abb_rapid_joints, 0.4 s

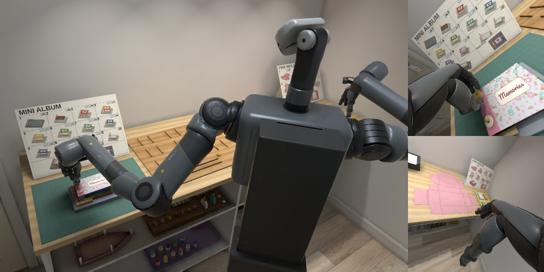R joints 27 79 -12 130 65 -82 50, 537 -282 338, 0 0 -100, 100 0 0, 96, tips 17 -13 122, 29 106 123, 6 107 125, -18 107 121. L joints -49 26 60 100 63 -59 -13, 49 737 84, -1 -1 -100, -70 -71 1, 24, tips 17 -27 123, 25 -67 125, 6 -67 124, -13 -40 67. Torso joints 719. Base. Camera -700 115 847, 84 15 -52, 21 -97 7
T_ROB_R: MoveAbsJ [27.0,79.5,-12.0,129.8,64.5,-81.7,49.7], vmax, fine, tool0;
T_ROB_R: g_MoveTo 96.0;
T_ROB_R: Set_thumb [16.8,-12.7,121.9];
T_ROB_R: Set_index [29.1,106.0,123.5];
T_ROB_R: Set_middle [5.6,107.0,124.6];
T_ROB_R: Set_ring [-18.0,106.8,121.1];
T_ROB_L: MoveAbsJ [-49.1,25.5,60.0,100.0,62.6,-58.6,-13.4], vmax, fine, tool0;
T_ROB_L: g_MoveTo 23.6;
T_ROB_L: Set_thumb [16.6,-27.0,123.0];
T_ROB_L: Set_index [25.4,-67.2,124.6];
T_ROB_L: Set_middle [5.6,-67.1,124.3];
T_ROB_L: Set_ring [-13.1,-40.3,66.7];
Set_torso [719.5];
Set_base [0.0,0.0,0.0];

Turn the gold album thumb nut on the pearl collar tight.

T_ROB_R: MoveAbsJ [27.1,79.4,-12.1,129.8,64.5,-81.7,49.7], vmax, fine, tool0;
T_ROB_L: MoveAbsJ [-34.7,17.5,57.0,105.9,13.2,-73.0,44.9], vmax, fine, tool0;
T_ROB_L: g_MoveTo 23.8;
T_ROB_L: Set_thumb [16.5,-26.8,123.0];
T_ROB_L: Set_index [25.0,-67.3,124.6];
T_ROB_L: Set_ring [-13.2,-40.3,66.8];
